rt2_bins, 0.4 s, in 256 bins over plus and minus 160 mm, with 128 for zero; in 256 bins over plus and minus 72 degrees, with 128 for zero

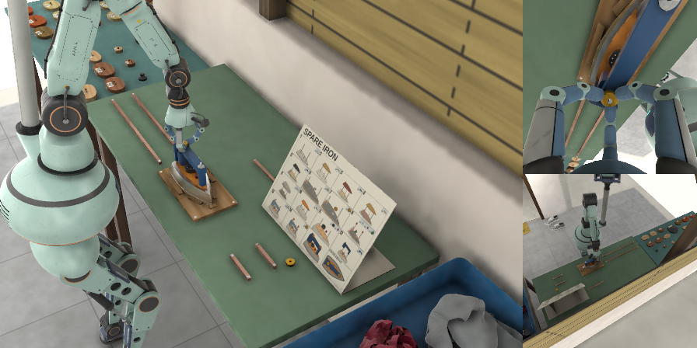R 281 -73 126, 0 0 -100, -100 9 0, 20, tips 0 -18 132, 16 8 132, -15 9 132. Base. Camera -293 -1497 1246, 40 67 -63, 86 -51 0

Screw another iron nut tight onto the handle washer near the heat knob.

0 128 128 128 128 128 131 208 128 121 130 139 131 133 119 135 133 128 128 128
